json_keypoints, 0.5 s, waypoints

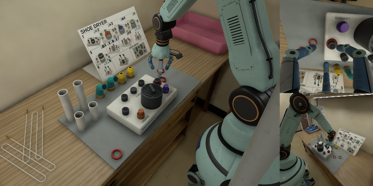R 419 -156 136, 0 -1 -100, 43 90 -1, 63, tips 0 -39 146, 33 20 146, -34 20 147. Base. Camera 2 531 756, 44 -56 -70, -78 -62 1
{"arm": {"points": [419.2, -154.4, 256.1, 401.8, -193.2, 136.5, 437.2, -118.7, 135.7], "thumb": [0.0, -39.3, 146.5], "index": [33.5, 20.0, 146.1], "middle": [-34.3, 19.5, 146.6]}, "base": [0.0, 0.0, 0.000]}

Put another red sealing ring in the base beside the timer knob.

{"arm": {"points": [440.3, -225.0, 194.4, 429.1, -264.5, 74.4, 449.9, -184.4, 74.5], "index": [33.5, 20.1, 146.1], "middle": [-34.6, 19.2, 146.5]}, "base": [0.0, -0.1, 0.000]}
